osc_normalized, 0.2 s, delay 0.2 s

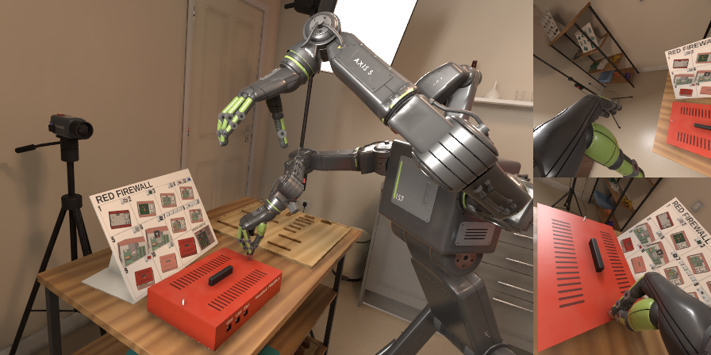R 496 -157 105, 1 -1 -100, 100 1 1, 0, tips 13 42 125, 23 47 124, 6 50 124, -10 41 60, -21 40 55. L 577 120 479, 0 0 -100, -100 0 0, 96, tips 15 12 123, 21 -106 124, 4 -106 125, -13 -107 122, -28 -104 102. Base. Camera 708 723 568, -25 -93 -25, -97 23 11

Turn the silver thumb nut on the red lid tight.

[0.006, 0.006, 0.020, 0.001, -0.005, -0.390, 1.00, 0.000, 0.000, 0.000, 0.000, 0.000, 0.000, 0.000, 0.000, 0.000, 0.000, 0.004, -0.008, 0.000, 0.000, 0.000, 0.003, 0.006, -0.002, 0.000, 0.000, 0.000, -1.00, 0.000, 0.000, 0.000, 0.000, 0.000, 0.000, 0.000, 0.000, 0.000, 0.000, 0.000, 0.000, 0.000, 0.000, 0.000, 0.000, 0.000, 0.000]
